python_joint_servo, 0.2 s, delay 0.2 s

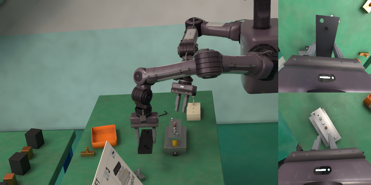R joints 91 32 -96 118 -58 -12 -71, 428 38 145, 21 42 -88, 89 -46 0, 26. L joints 114 39 -129 80 -69 22 38, 568 301 140, 0 0 -100, 100 0 0, 56. Torso joints 769. Base. Camera 363 1847 1053, 13 -91 -41, -99 -10 -9
right.servo_j([1.590, 0.560, -1.669, 2.057, -1.021, -0.211, -1.231])
right.gripper.move(0.026)
left.servo_j([1.985, 0.677, -2.254, 1.391, -1.210, 0.381, 0.671])
left.gripper.move(0.056)
torso.move(0.769)
base.move(0.000, 0.000, 0.000)

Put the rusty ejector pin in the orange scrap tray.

right.servo_j([1.572, 0.524, -1.681, 2.010, -1.004, -0.222, -1.250])
left.servo_j([1.992, 0.677, -2.252, 1.393, -1.217, 0.384, 0.670])
left.gripper.move(0.046)
